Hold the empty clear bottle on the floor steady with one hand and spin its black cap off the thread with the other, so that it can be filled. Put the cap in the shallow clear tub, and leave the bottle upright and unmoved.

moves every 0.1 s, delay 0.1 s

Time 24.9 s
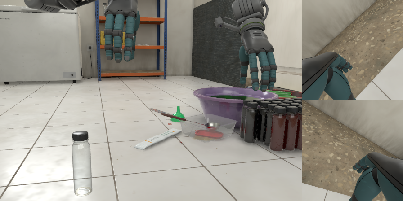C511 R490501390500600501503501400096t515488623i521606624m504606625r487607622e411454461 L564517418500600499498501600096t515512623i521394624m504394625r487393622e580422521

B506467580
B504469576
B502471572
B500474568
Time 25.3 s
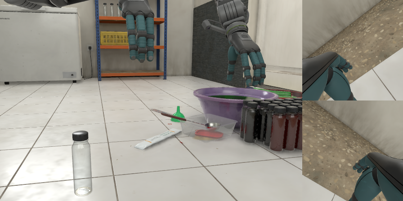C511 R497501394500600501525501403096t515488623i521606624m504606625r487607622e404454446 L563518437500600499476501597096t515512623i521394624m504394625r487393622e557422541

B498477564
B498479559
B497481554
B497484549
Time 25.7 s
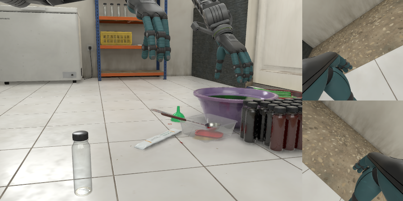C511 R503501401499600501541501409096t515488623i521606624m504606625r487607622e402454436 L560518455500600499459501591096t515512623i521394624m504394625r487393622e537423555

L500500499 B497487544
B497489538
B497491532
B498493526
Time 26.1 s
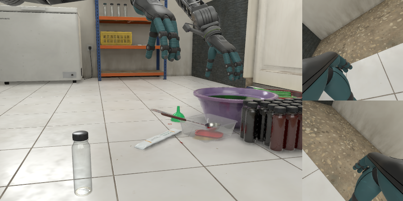C511 R507501406499600501552501414096t515488623i521606624m504606625r487607622e403454431 L557518467500600499449501586096t515512623i521394624m504394625r487393622e523423564

B499494521
B499496515
B499498508
hold
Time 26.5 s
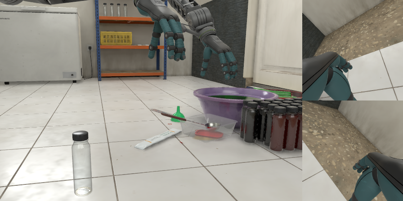C511 R509501409499600500556501417096t515488623i521606624m504606625r487607622e403454428 L556518472500600499444501583096t515512623i521394624m504394625r487393622e517423567

hold
hold
hold
hold
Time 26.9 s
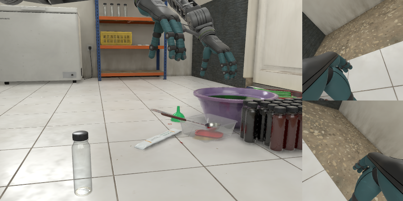C511 R509501410500600501556501417096t515488623i521606624m504606625r487607622e403454428 L556518473500600499444501583096t515512623i521394624m504394625r487393622e517423567

hold
hold
hold
hold
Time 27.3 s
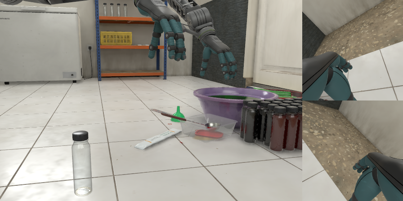C511 R509501409500600501556501417096t515488623i521606624m504606625r487607622e403454428 L556518473500600499444501583096t515512623i521394624m504394625r487393622e517423567

hold
hold
Lr500501500
Li501500500m501500500r500518501
Li502500500r501548490
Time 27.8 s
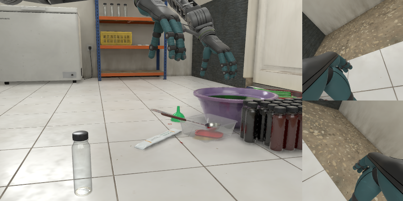C511 R509501409500600501556501417096t515488623i521606624m504606625r487607622e403454428 L556518473500600499444501583096t515512623i521394624m504394625r487394622e517423567

Li502500500m502500500r502562461
Lr502543450
Lr502516458
Lr501500483
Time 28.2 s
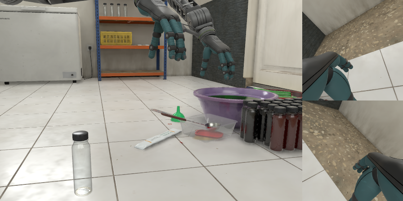C511 R509501409500600501556501417096t515488623i521606624m504606625r487607622e403454428 L556518473500600499444501583096t515512623i523394624m506394625r489460578e517423567

Lr500501494
R499500500t500504501i500496501m500495500r500495500 L499500499500501500500t500496501i500506501m500505500r500500497
R492503499501501499500 L490501494500506500500t500488501i500515501m500512500
R483508498502501497500t500504501i500494501m500495500r500495500 L479502487500513500500t500488501m500512500r500500499
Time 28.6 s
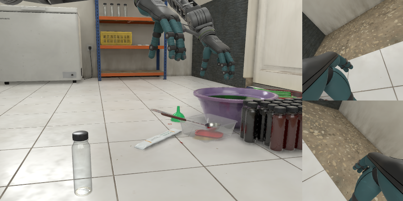C511 R509501409500600501556501417096t515490624i521603625m504604625r488604622e402455428 L556518472500600499445501583096t515510624i523399625m506397625r490460567e518422567

R475512497503502495500t500505501i500497501m500499500r500497500 L471503482500518500500t500494500i501504500m500505500
R470513496503502494500t500516503i500492502m500497501 L467504480500520500500t500495500i501501500m500505500
R469514496503502494500t500506501i500498500m500498500 L466504479500520500500t500491501i500505500m500504500r500500499
R469514496503502495500t500514502i500492501m500495500r500499500 L467503479500520501500t500497500i500502500m500503500r500500499
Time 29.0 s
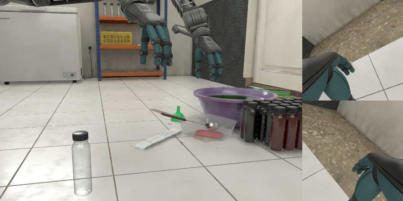C511 R499506408506600504554500416082t515501626i521596627m504600626r488600622e389455429 L544519465501600499467501594076t515499624i524408626m506407625r490460566e526422564

R469515496504503495500t501522500i500488501m500492500 L468503480500520501500r501500500
R469515497504503494500t500492498i500504499m500501500 L468503480500520500500i500498500r500500501
R469514497503503494500m500503500e464492497 L467503480500520500500
R468514497503502494500 L466503480500521501500
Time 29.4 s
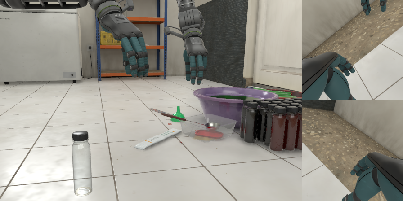C511 R487511407515599509551500414072t515508626i521592627m504596626r488599622e374452429 L531520457501600499494501600072t515496624i524410626m506409625r490460566e536424557

R469514496503502494500 L467504480500521501500
R470515495504503494500 L468503480500520501500
R470515496504503494500 L468503480500520500500
R469515497503502495500 L467503480500520500500
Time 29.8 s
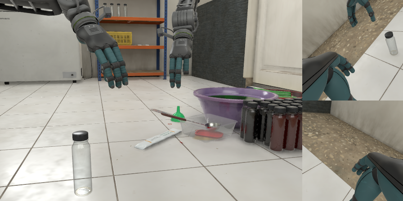C511 R475517406523596513548500412088t515495624i521598626m504598626r488599622e362448429 L517522449500600500522500598072t515497624i524410626m506409625r490460566e543427546

R468515497503502495500 L466504479500520501500
R468514496503503494500 L466503479500520501500
R469515496504503494500 L468503479500521501500
R470515497504502494500 L467503480500521500500
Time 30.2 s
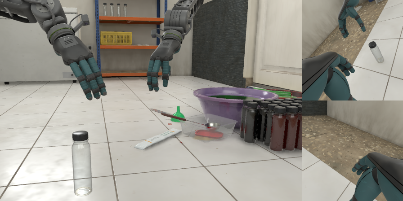C511 R462523405531594516545500411088t515495624i521598626m504598626r488599622e351442430 L504523441500600499548500587072t515497624i524410626m506409625r490460566e547432533

R469515496503502494500e481487503 L467503480500520500500
R469515496503503494500 L466503480500520501500
R469516497504503494500 L467503479500520501500
R470517497504503494500 L467503479500520500500
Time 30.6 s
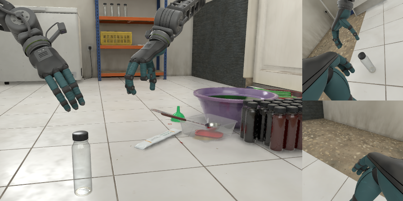C511 R450528403539590519542501409088t515495624i521598626m504598626r488599622e345438433 L490525433500600499571501570072t515497624i524410626m506409625r490460566e547437518

R471517497503502494500 L467503480501520500500
R471517497503503494500 L467503480501521500500
R472519497504503493500 L467503480500521500500
R473522497505503493500 L467503479500520500500
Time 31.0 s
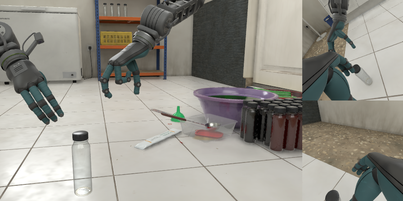C511 R439535402548585522539502408088t515495624i521598626m504598626r488599622e343436441 L477526425500600500588500547072t515497624i524410626m506409625r490460566e543441501

R480525498505503493500 L467503479500520501500
R489528500504504492500 L468503479500520501500
R498528501504504492500 L469503480500520500500
R503526502504503493500 L470503482500519500500
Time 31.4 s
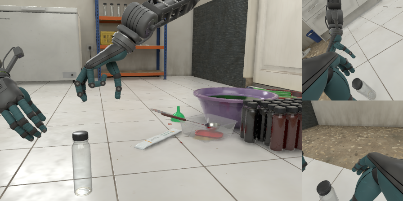C511 R432545402558578524534504406088t515495624i521598626m504598626r488599622e351441449 L464527417500600500598500520072t515497624i524410626m506409625r490460566e534443484

R504521501503502495500 L473502483500516500500
R503518500502502496500 L476502485500513500500
R502511501 L485501491500509500500
R501505501501501499500
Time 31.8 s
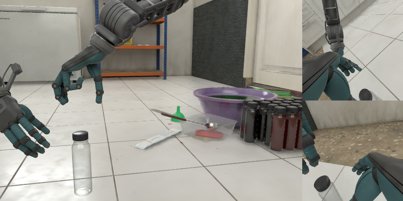C511 R434553403564572526532505405088t515495624i521598626m504598626r488599622e359446449 L453528410500600500600500499072t515497624i524410626m506409625r490460566e525444472

hold
hold
hold
R508509501502499501500t500505500i500490500m500490500r500490500 L500502499
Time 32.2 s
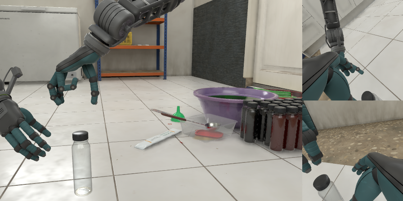C511 R434554403565572526531506405088t515495624i521598626m504598626r488599622e359446449 L453528411500600500600500497072t515497624i524410626m506409625r490460566e525443472

R517518503504499501500 L501505498
R525523504505500501500t500505500i500497500m500496500r500495500 L502506498
R527523505504500502500t500505500i500498500m500498500r500498500 L504505498
R525523506503500502500 L503504500
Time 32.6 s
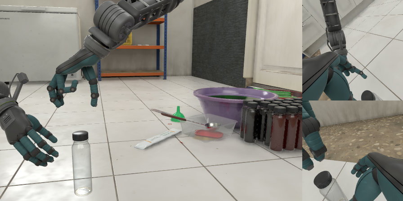C511 R439559404564571529532510406074t515500624i521590626m504590626r488590622e366449445 L453530410500600500600500497072t515497624i524410626m506409625r490460566e524444472

R522524508t500516500i500490500m500494499 L501504500500499500500
R519523509501500501500t500506501i500499500m500498500 L500504499
R518522509t500498500m500501500 L500503499
R516518507 L501503499
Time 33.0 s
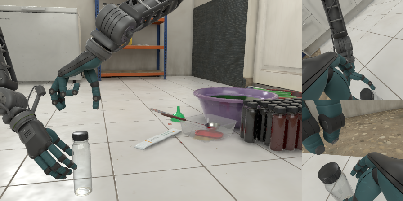C511 R449570408563571532532514406060t515511625i521586626m504587625r488589622e384454441 L454532410500600500600500498072t515497624i524410626m506409625r490460566e523444472

R513514506 L501502499
R507508503
Ri500501500
hold
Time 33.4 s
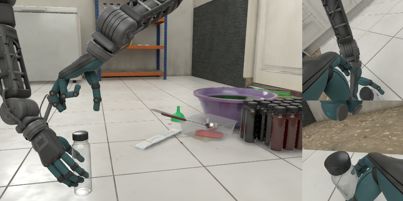C511 R454575410563571532532514406068t515505625i521588626m504589625r488589622e393455437 L454532409500600500600500498072t515497624i524410626m506409625r490460566e522444472

hold
hold
Rt500511500i500490500m500488500r500488500 L501505500t500495500i500510500m500511500
L501509500
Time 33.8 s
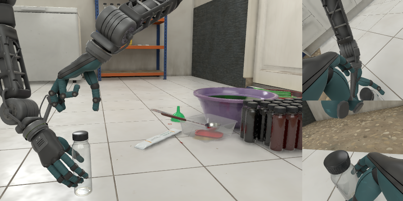C511 R453575410562572532532514406068t515505625i521588626m504588625r488589622e393455437 L454532409500600500600500498072t515497624i524410626m506409625r490460566e522444472

Rt500511500i500490500m500488500r500488500 L499511500t500495500i500504500m500505500
Rt500510500i500488500m500488500r500488500 L498511500t500495500i500502500m500502500
Rt500509500i500487500m500488500r500488500 L498511500t500495500
Rt500504499i500496499m500498499r500496500 L500511500t500499500i500501500
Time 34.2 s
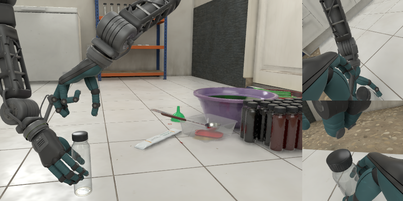C511 R454575410562572532532514406043t515516625i521573626m504574626r488571622e393455437 L454537409500600500600500498057t515490624i524418626m506418625r490460566e519445471

R500500501t501522495i500492497m500495497 L500511500t500491499i500505499m500506499r500500498
Rt503537488i499485495m500492496 L500511500t500499500i500501500m500501500r500500499
Rt503539487i499480494m500488496 L499510500500501499500m500499500
Rt502532490i499480495m501486496r500493498 L500511500t500502500r500500501
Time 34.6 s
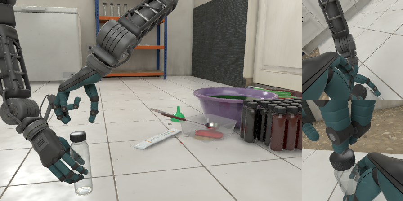C511 R454575410562572532532514406038t516521624i521573625m504575626r488570622e392455438 L454541409500600500600500498049t515485624i524421625m506422625r490460565e515445470

R500500500498500499500t502525493i499482495r500493498 L499511499
R500500500497500498500 L500511500
R500500501496500498500t501526493i500483496 L499510500
R500501500496500499500 L500511500
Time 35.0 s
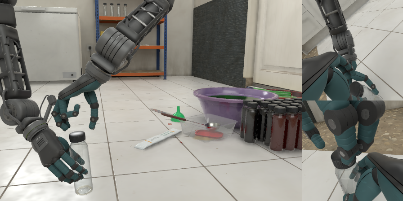C511 R453575410563571530532511406037t517520624i520572625m504573626r487567621e394455437 L454545409501600500600499497052t515486624i524420626m506420625r490460566e512445469

L500511499
R500501499t500528492m500489497r501497500 L499510500
R500501499 L499508500
R500501500t499530491 L499506500
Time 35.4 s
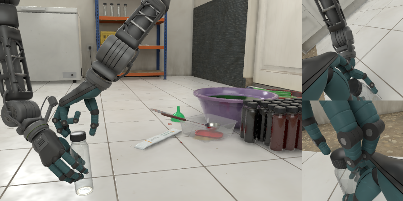C511 R454575410564572527532508406037t517520624i522571625m504573626r488567621e396455436 L453550409501600500600499497052t515486624i524420626m506420625r490460566e507445467

Rt499534489i499481495m500488496r500496499
Rt499537487i499479494m501486496r500495499
Rt500539486i499478493m501486495
Rr501494498
